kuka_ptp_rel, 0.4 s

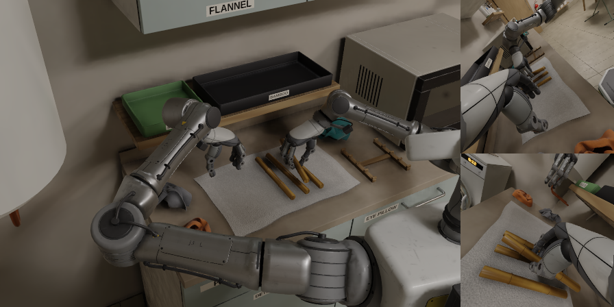R joints 69 27 -49 80 95 -70 -38, 680 55 62, -1 12 -99, -8 99 12, 15, tips 16 35 134, 25 67 135, 6 67 135, -11 66 131. L joints 53 82 -32 115 114 -71 -26, 562 313 183, 0 0 -100, -32 95 0, 60, tips 12 -13 134, 25 -89 135, 6 -89 135, -11 -89 131. Torso joints 663. Base. Camera -419 521 996, 78 -18 -61, -23 -97 -1

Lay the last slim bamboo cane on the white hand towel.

R: PTP_REL {A1 2.84, A2 -4.78, A3 -0.01, A4 -6.76, A5 3.06, A6 -4.91, A7 -9.00}
R: GRIP(0.8)
L: PTP_REL {A1 0.05, A2 -0.02, A3 -0.02, A4 0.05, A5 -0.04, A6 -0.01, A7 0.09}
L: GRIP(59.8)
